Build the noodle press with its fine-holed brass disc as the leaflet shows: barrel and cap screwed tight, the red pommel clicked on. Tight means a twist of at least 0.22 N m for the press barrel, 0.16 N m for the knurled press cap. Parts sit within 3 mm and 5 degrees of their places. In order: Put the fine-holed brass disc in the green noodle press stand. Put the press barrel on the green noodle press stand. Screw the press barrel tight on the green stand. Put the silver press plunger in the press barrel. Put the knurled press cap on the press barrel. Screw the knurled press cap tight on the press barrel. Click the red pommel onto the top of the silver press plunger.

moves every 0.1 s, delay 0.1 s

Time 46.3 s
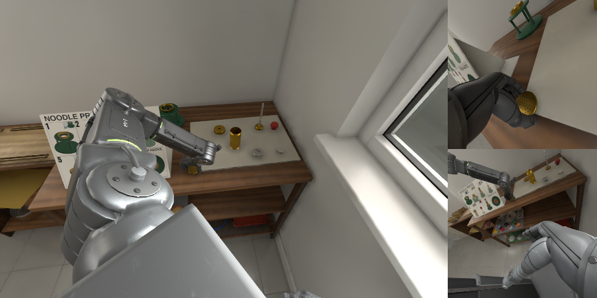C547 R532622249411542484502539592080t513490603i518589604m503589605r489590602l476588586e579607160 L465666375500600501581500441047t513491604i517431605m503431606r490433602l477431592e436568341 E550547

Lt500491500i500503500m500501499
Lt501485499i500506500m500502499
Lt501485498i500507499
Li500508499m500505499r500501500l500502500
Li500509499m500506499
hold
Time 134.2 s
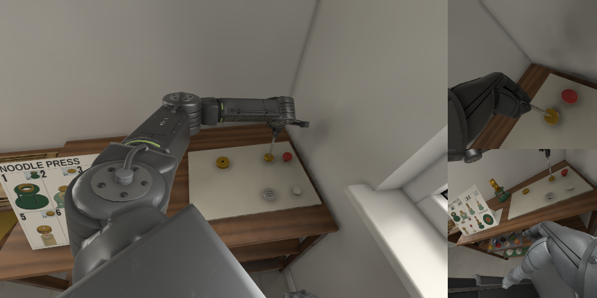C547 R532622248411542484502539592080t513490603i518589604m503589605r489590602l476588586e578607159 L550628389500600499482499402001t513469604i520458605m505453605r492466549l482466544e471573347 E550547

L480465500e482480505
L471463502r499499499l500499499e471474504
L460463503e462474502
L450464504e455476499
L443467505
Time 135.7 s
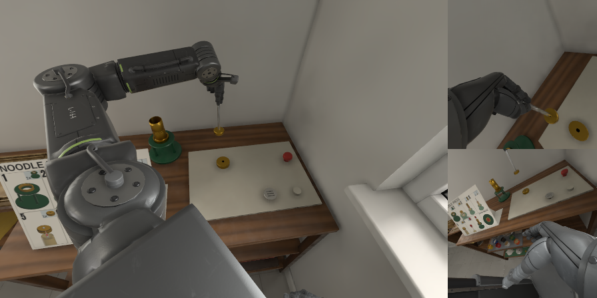C547 R532621249411542484502539592080t513490603i518589604m503589605r489590602l476588586e579607160 L494594395500600500481500402001t513469604i520458606m505453605r491465547l482465542e421551334 E550547

L435474505
L436475505
L436475505
L436475505
L435476505
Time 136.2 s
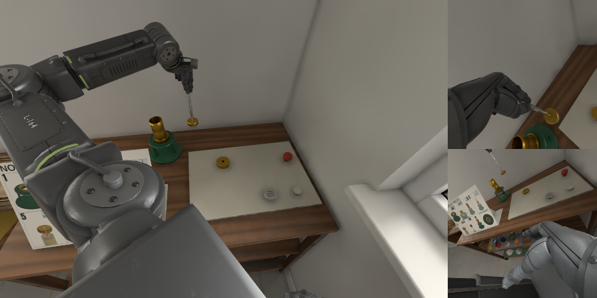C547 R532621249411542484502539592080t513490603i518589604m503589605r489590602l476588586e579607160 L468585398501600500482501402001t513469604i520458605m505453605r491465547l482465542e408546321 E550547

L437478505
L441482504
L447488504
L454494503
L462501502
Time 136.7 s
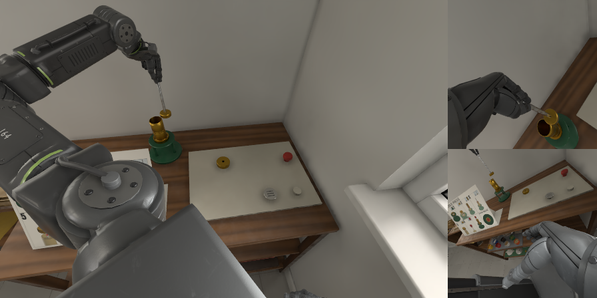C547 R533621249411542484502539592080t513490603i518589604m503589605r489590602l476588586e579607160 L441576401501600500482500402001t513469604i520458605m505453605r491465547l482465542e403544312 E550547

L472508501t499491497i499502499m500507497r500499500
L482511500
L491510499
L496507499
hold
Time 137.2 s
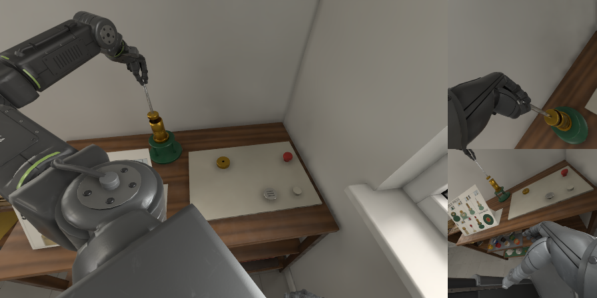C547 R533621249411543484502539592080t513490603i518589604m503589605r489590602l476588586e579607160 L430579402500600500482500402001t512469604i520458605m506453606r491464547l482465542e401545309 E550547

hold
hold
hold
hold
hold
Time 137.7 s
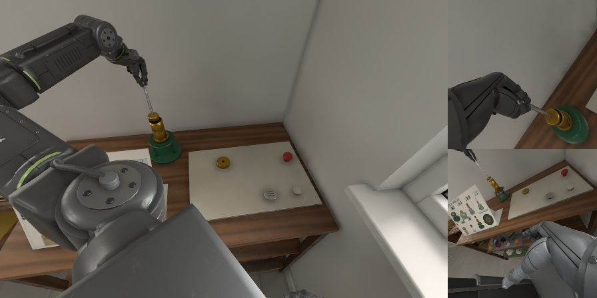C547 R533621249411542484502539592080t513490603i518589604m503589605r489590602l476588586e579607160 L429581402500600500482500402001t512469604i520458605m506453606r491464547l482465542e401545309 E550547

L501497497
hold
hold
L501498498
hold
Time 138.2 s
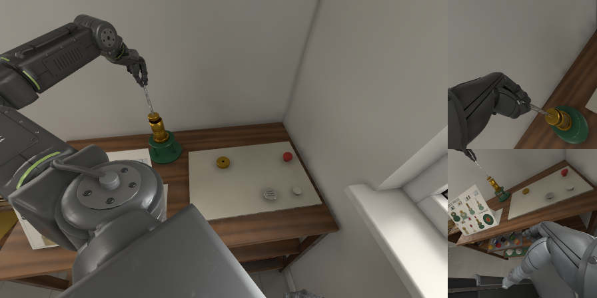C547 R533621249411542484502539592080t513490603i518589604m503589605r489590602l476588586e579607160 L429580402500600500482500402001t512469604i520458605m506453606r491464547l482465542e401545309 E550547

hold
L501498499
L501498501
L501499502
L501502501e501505503
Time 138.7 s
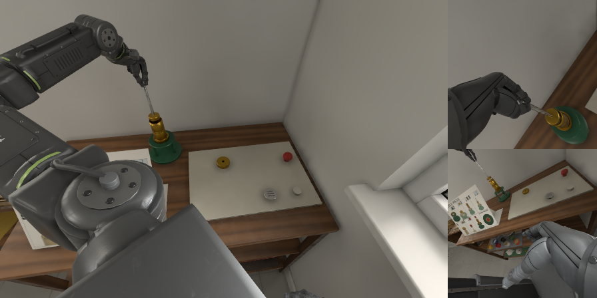C547 R533621249411542484502539592080t513490603i518589604m503589605r489590602l476588586e579607160 L430581402500600500482500402001t512469604i520458605m506453606r491464547l482465542e401545309 E550547

L500504500
L500505499t500491497i500502499m499508495
L500505498
L500505498
L500505498
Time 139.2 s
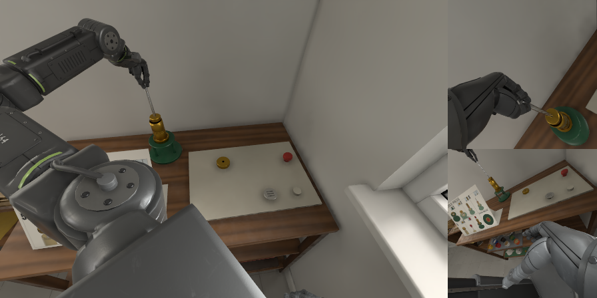C547 R533622249411542484502539592080t513490603i518589604m503589605r489590602l476588586e579607160 L430583403500600500482500402001t512469604i520458605m506453605r491464547l482465542e401546310 E550547

L500506498
L500505498
hold
hold
hold
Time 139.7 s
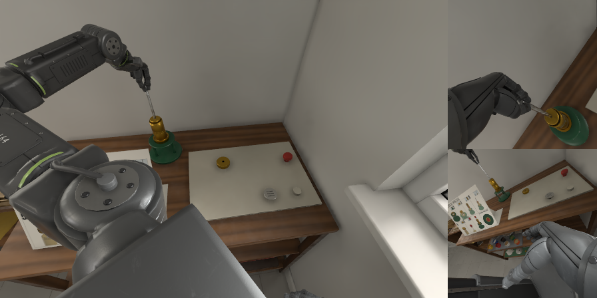C547 R533622249411542484502539592080t513490603i518589604m503589605r489590602l476588586e579607160 L430586403500600500482500402001t512469604i520458605m506453605r491464547l482465542e401547309 E550547

hold
L500503498
L500509498
L500517498
L500523498
L500527497
